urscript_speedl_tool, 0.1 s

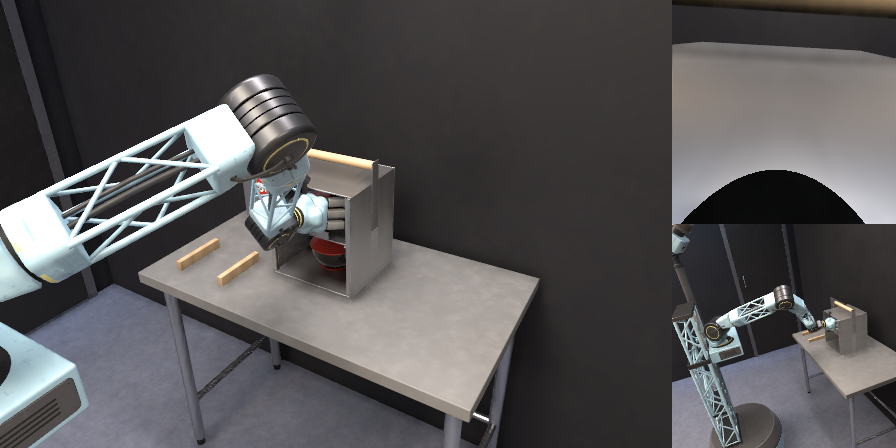R -20 611 1293, 54 17 83, 84 0 -55, 125, tips 0 -78 176, 30 68 178, 0 71 178, -30 68 178. Base. Camera 1561, -1 46 89, 100 2 0

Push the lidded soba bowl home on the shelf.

speedl(in_tool([0.000, 0.000, 0.000, 0.00, 0.00, 0.00]), a=5)
rq_move(41)
set_thumb([0.000, 0.070, 0.010])
set_index([0.000, 0.084, 0.000])
set_middle([0.000, -0.025, 0.008])
set_ring([0.000, 0.087, 0.000])
set_base([0.000, 0.000, 0.00])
